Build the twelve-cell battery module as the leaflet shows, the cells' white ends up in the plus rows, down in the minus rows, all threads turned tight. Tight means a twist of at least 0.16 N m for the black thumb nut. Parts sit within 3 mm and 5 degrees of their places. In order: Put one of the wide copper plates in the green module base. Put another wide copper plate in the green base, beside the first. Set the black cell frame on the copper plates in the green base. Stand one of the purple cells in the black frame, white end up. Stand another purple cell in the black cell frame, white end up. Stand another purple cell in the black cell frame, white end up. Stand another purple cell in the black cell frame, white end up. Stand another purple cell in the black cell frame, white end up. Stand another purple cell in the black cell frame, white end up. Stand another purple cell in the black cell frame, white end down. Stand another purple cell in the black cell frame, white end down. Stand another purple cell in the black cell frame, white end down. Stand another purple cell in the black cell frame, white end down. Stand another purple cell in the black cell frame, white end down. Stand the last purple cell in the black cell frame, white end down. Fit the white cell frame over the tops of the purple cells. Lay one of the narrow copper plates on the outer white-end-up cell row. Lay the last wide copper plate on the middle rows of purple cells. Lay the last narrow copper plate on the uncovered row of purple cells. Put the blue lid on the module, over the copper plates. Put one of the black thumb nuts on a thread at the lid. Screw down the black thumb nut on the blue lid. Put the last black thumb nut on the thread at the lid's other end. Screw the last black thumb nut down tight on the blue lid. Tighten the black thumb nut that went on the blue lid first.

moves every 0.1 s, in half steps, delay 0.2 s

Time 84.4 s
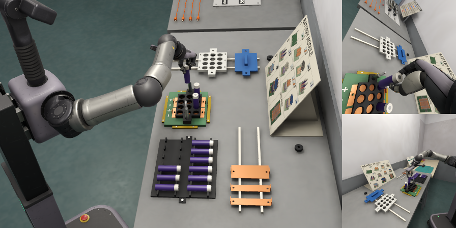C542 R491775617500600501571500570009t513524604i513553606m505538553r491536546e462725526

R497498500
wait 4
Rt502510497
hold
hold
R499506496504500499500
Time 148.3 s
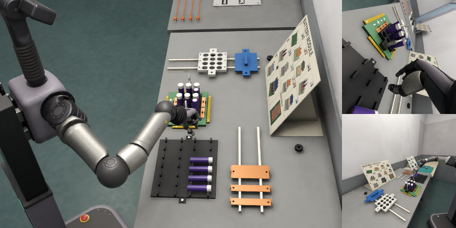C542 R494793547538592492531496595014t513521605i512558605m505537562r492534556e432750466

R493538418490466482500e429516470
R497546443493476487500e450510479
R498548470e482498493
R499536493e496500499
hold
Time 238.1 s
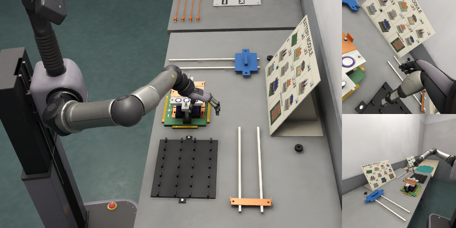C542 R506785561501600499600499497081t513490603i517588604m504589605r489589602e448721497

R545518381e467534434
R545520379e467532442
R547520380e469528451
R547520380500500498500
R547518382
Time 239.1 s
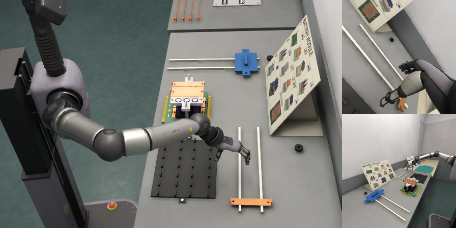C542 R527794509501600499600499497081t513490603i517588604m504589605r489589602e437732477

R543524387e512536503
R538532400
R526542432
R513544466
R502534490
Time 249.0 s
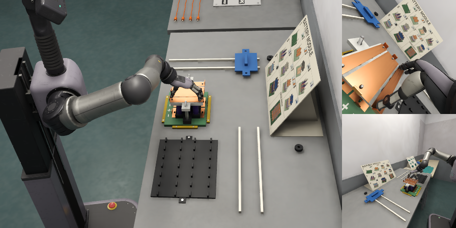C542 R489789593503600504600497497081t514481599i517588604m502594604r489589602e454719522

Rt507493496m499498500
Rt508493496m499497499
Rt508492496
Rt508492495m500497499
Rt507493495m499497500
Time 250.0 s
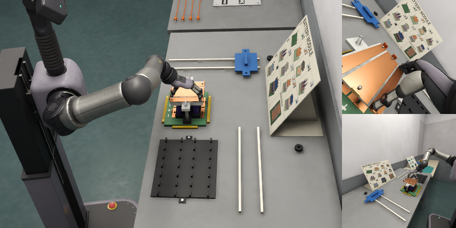C542 R490789593503600503600497497081t522480599i517588604m501588603r489589602e454719522

R493478502t490514505
R493458502t489515505
R498440501t495505502
R500438502t499499499
R500456500t501496499
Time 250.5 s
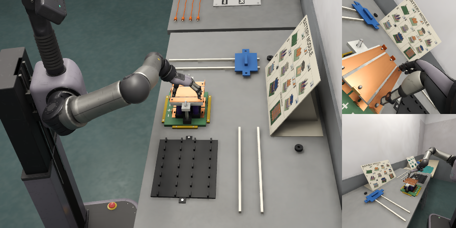C542 R489784593503600504600497497081t511494604i517588604m503589605r489589602e453716521

hold
hold
R500498502
hold
B500501500
B500505498
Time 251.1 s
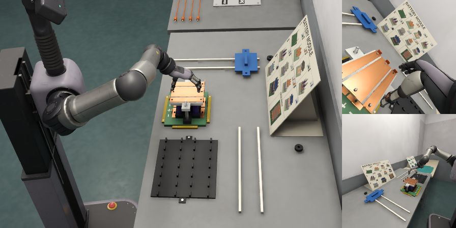C542 R489778593503600503600497497081t512490603i517588604m503589605r489589602e452713520

B501512496
B502521493
B502529490
R499500506 B503537487
B504544484
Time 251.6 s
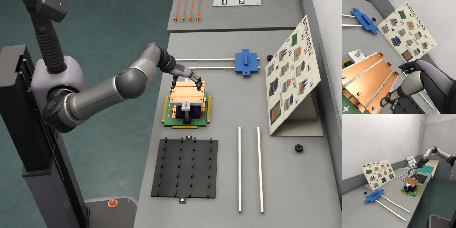C542 R489778599503600504600497495081t512490603i517588604m503589605r489589602e451713527

B505551482
B505557480
B505562478
B506566477
B506569475
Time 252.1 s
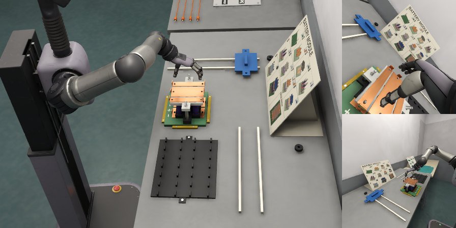C542 R492778618503600503599497489081t512490603i517588604m503589605r489589602e449713548

B507572474
B507575474
B507576474
B507575473
B507574473
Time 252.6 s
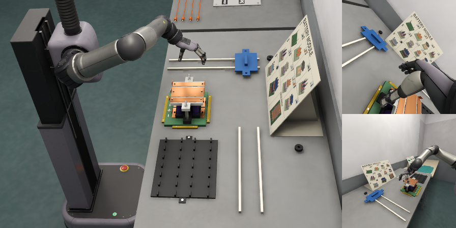C542 R498778644503600503598497480081t512490603i517588604m503589605r489589602e448713578

B507573474
B506570476
B506566477
B505562478
B505557480
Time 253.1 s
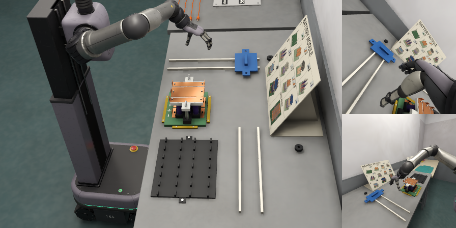C542 R506778669503600503596497471081t512490603i517588604m503589605r489589602e451713608

B504551482
B504544484
B503537487
B502529490
B502521492
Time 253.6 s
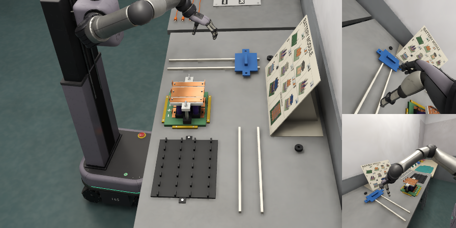C542 R513778686504600502594497465081t512490603i517588604m503589605r489589602e454713628

B501513495
hold
hold
hold
hold
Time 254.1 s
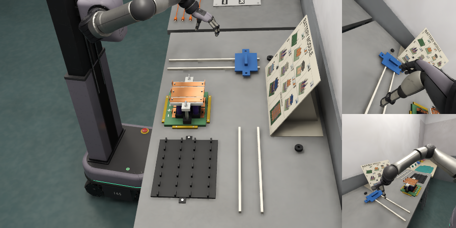C542 R514778689504600502593497463081t512490603i517588604m503589605r489589602e455713633

hold
R502500502i500499500m500498500
R516508495500496500500t500508501i500487501m500490500r500491500
R537516486498492500500t500511501i500485501m500487500r500488500
R564530478498488502500t500510500i500486500m500487500r500489500
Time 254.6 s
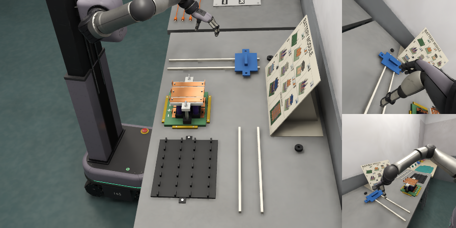C542 R515778689504600502593497464080t512492604i517584605m503586605r489587602e455714633

R586540472498484502500t500511500i500488500m500488500r500489500
R601548464498480502500t500512500i500488500m500488500r500489500e526556502
R607552462498478502500t500513500i500489500m500488500r500489500e531564509
R611554459498478502500t500511500i500495500m500489500r500488500e532568517
R611554459496478500500t500510500i500496500m500495500r500495500e533572527
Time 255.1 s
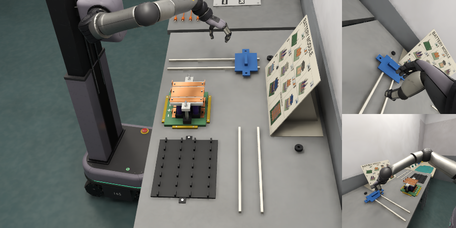C542 R533787682501600501597499475041t512510605i517562605m504565605r489568602e459723633

R603556464496480500500t500503500m500497500r500495500
R589560467498482500500t500503500
R560560478498488500500t501503500i500497500m500498500
R531554489t501511497i500493498m500496499
R508536499t500501500i500501500m500499500
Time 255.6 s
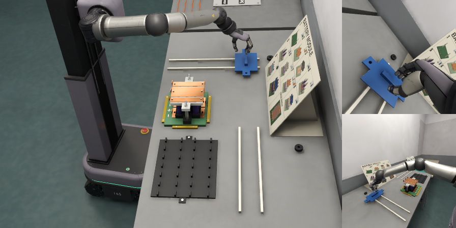C542 R553800674499600500599501489027t512519605i517558605m504559605r489560602e466738641

Rm500501500
hold
hold
R500498502
hold
hold
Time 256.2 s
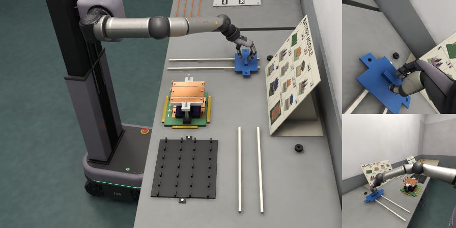C542 R555804674500600499599500490026t512520604i517559605m504559605r489560602e467741642

hold
R500506504502498498500
R500514504
R500522504
R500520504
R500514504
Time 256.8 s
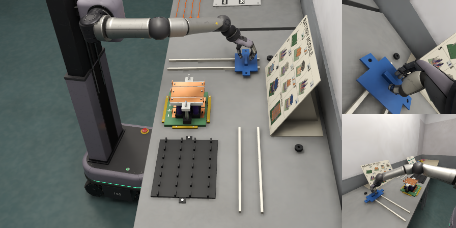C542 R555806674500600500600500491026t512520604i517559605m504559605r489560602e467742643

R498506502
hold
hold
hold
Rt500505500i500496500m500497500r500495500
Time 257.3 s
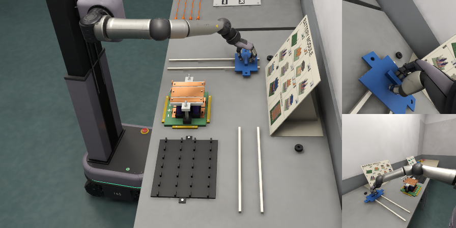C542 R555808675500600500600500491026t512520604i517559605m504559605r489560602e467743643

Ri500495500m500496500r500494500
Rt500505500i500495500m500496500r500494500
Rt500505500i500495500m500496500r500494500
Rt500504500i500495500m500496500r500494500
Rt500504500i500495500m500496500r500494500
Rt500500499i500499500m500496500r500499499
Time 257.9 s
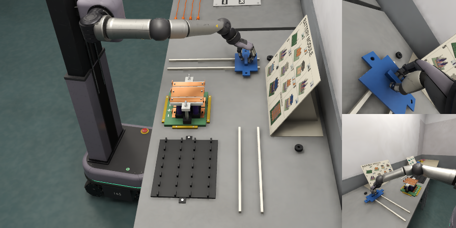C542 R555808675501600500600499491014t513527605i517552606m504554605r489552603e467743643

Rt500500499m500496500
Rm500495500
Rt501507499i500495499m500500499r500499500
Rt502516495i500491497m500498498r500499500
Rt502524491i500487495m500496497r501497499
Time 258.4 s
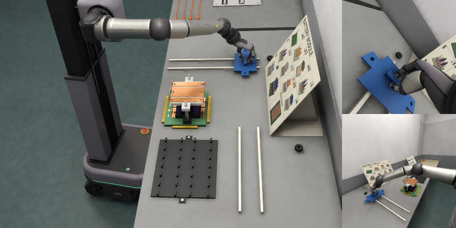C542 R555808675501600500600499491011t513526604i517550606m503549606r489550602e467743643

Rt502523491i499487495m500494498
Rm500494498
hold
hold
R498478500i500486494r500498499
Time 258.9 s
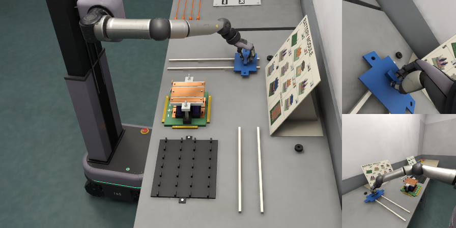C542 R555808675501600500600499491009t513528604i516550605m503549605r490549602e467743643

R496454498
R484426483e487458465
R467412467e474446440
R444418443e458440414
R427432425e442440399
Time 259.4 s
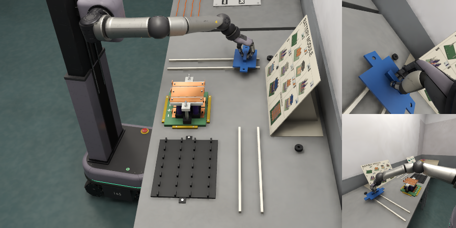C542 R553799672501600500600499491008t513528604i516550605m503549605r490549601e465737638

R416446414500500502500e432450396
R413452410e422458399
R411456410e415466406
R411458410e409476410
R411460410e404486417
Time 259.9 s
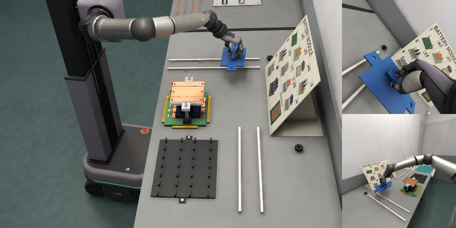C542 R537787654501600500600499491008t513528604i516550605m503549605r490549601e450726617

R411464408e398496421
R409468406
R409472406
R409476406
R409480406
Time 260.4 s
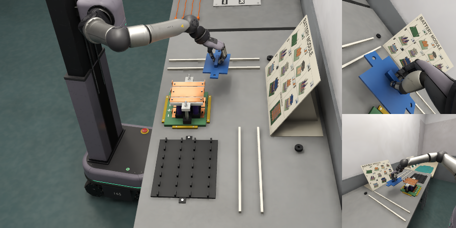C542 R518779634501600500600499491008t513528604i516550605m503549605r490549601e428725600

R409484406
R409484406t501521491m501494497r500499500
R411488408
R418494415
R440514439
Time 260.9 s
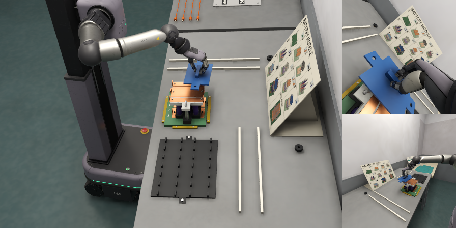C542 R498776614501600500600499491008t513528604i516550605m504549605r490549602e404733592

R465530465
R487528487
hold
hold
hold
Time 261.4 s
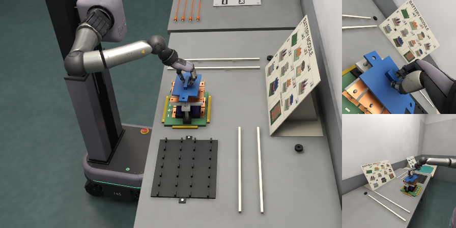C542 R490780605500600500600500491008t513528604i516550605m504549605r490549602e394740591

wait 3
R500500504498496500500t500521492
R501502508498488498500
R501506508498484498500
R501510506500488498500
R500512504
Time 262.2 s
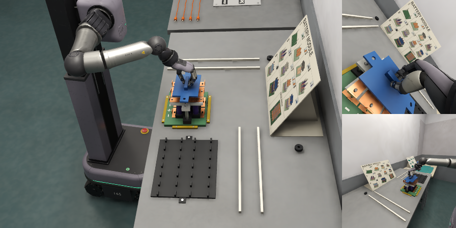C542 R491780606501600499600499496009t512528604i516549605m504549605r490549602e394740591

R500512504
R500512504
R498512502
R498512502
R500512502
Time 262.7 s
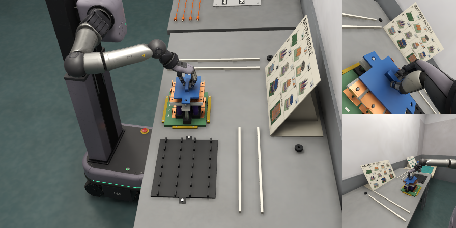C542 R491783606501600499600499498009t512528604i516549605m504549605r490549602e394740591

R500512502
R500512502
R500512502
R500512502
R500512502
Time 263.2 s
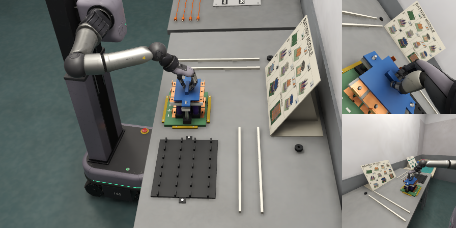C542 R490786606501600499600499498009t512528604i516549605m504549605r490549602e394741591

R500510502
R500498502
hold
hold
hold
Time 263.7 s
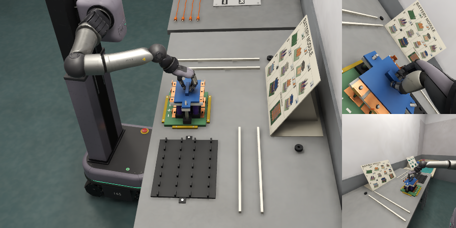C542 R491787606501600499600499498008t512528604i516549605m504549605r490549602e394741591

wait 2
Rt500519493i500487495m500495498
Rt500509497i501494498m500498499r500499500
Rt500499500i500501500m500501500r500501500
Rt500498500i500502500m500502500r500502500
Rt500497500i499503500m500503500r500503500
Rt500497500i499504500m500504500r500504500
Rt500495500i500505500m500506500r500507500
Ri501504500
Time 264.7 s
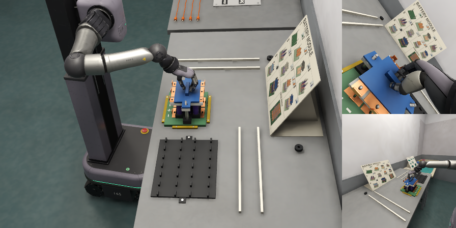C542 R491787606501600499600499498016t512525604i516553605m503553605r490552602e394741591

hold
hold
Ri501501500
R500488502
R500472502
R500454502
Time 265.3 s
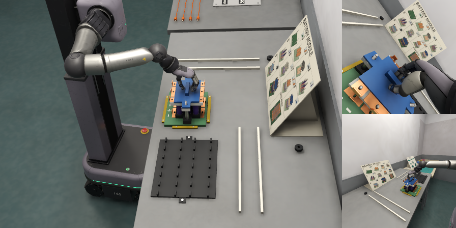C542 R491787606501600499600499498024t512521604i517558605m503557605r490558602e394741591

R498444502
R498454502
R500472502
R500490502
hold
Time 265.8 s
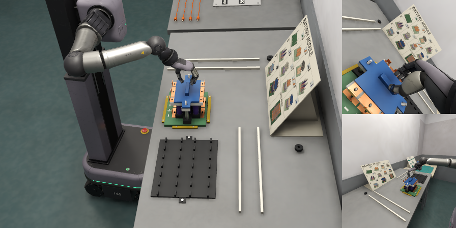C542 R490778606501600499600499498024t512521605i518558605m503557605r490558602e394740591

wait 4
R502500504
hold
hold
R500498502
hold
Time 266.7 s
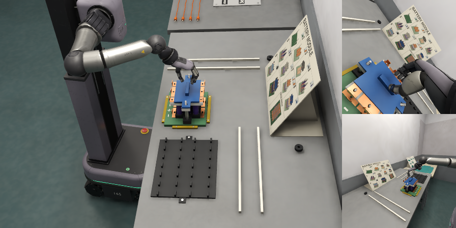C542 R491778606501600499600499498024t512521605i518558605m503557605r490558602e394739591

hold
Rt500499501i500503501m500501501
Rt500491502i501511502m500507502r500495498
Rt500480501i501522501m501518502r501481485
Rt501474498i502524499m501526500r502475467
Rt501478497i502520497m502525498r502483461
Rr501495471
Rr500500488
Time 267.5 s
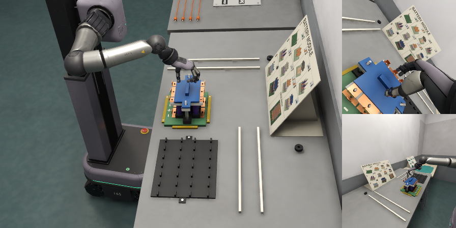C542 R491778606501600499600499498069t513499605i519582606m504579607r491534578e394739591

Rr500500495
Ri500501500r500501497
B501499505
B502498516
B504496531
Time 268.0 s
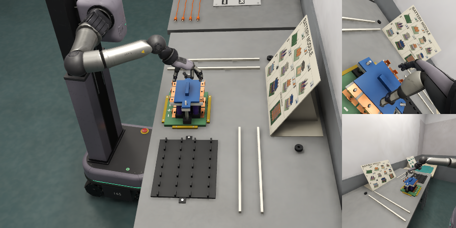C542 R491778606501600499600499498081t513490603i520589604m505590605r492534556e394739591

B506494545
B508492558
B510491567
B511491574
B511491577
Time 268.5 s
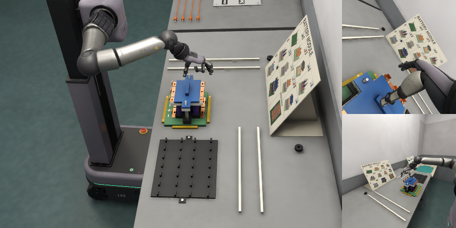C542 R506778618501600500599499513081t513490603i520589604m505590605r492534555e416739589

B510491577
B510490573
B509491566
B508493556
B506495544
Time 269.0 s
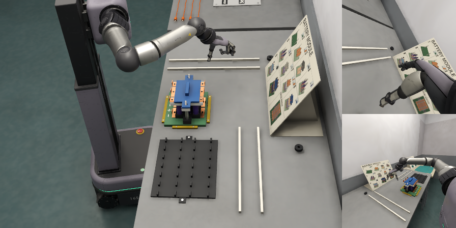C542 R529778645501600500592499539081t513490603i520589604m505590605r492534555e449739593

B504496530
B502498515
hold
hold
hold
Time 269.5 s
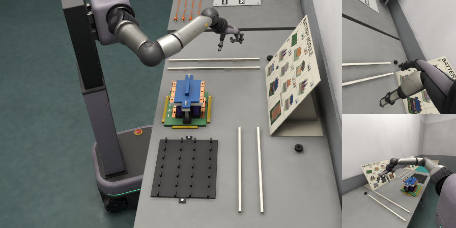C542 R537778659501600500587499549081t513490603i520589604m506590605r492534555e461739597

hold
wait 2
E495500
E476502
E445505
E410509
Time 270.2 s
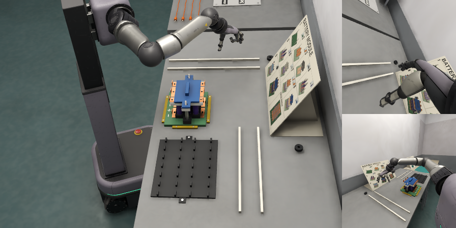C542 R536778659501600500587499549081t513490603i520589604m506590605r492534555e461739597

E380512
E362513
E359513
E371512
E396510
